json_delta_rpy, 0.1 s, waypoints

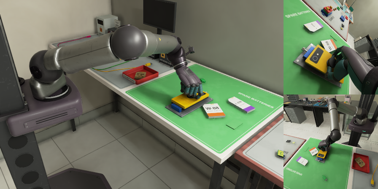R 571 -211 33, -2 -1 -100, 16 -99 1, 15, tips 18 25 107, 18 65 108, 6 45 63, -10 43 56, -22 42 51. Camera -62 -857 572, 44 74 -51, 85 -52 0

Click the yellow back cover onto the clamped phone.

{"arm": {"position": {"x": -0.6, "y": 0.3, "z": -13.5}, "rotation": {"roll": 0.2, "pitch": -0.3, "yaw": 0.1}, "grip": 0.00, "thumb": {"thumb_x": -0.7, "thumb_y": 5.6, "thumb_z": -2.5}, "index": {"index_x": 1.1, "index_y": -10.0, "index_z": -3.9}, "middle": {"middle_x": 0.0, "middle_y": 0.0, "middle_z": -0.1}, "ring": {"ring_x": 0.2, "ring_y": -0.5, "ring_z": 0.1}, "little": {"little_x": 0.4, "little_y": -0.1, "little_z": 0.0}}}
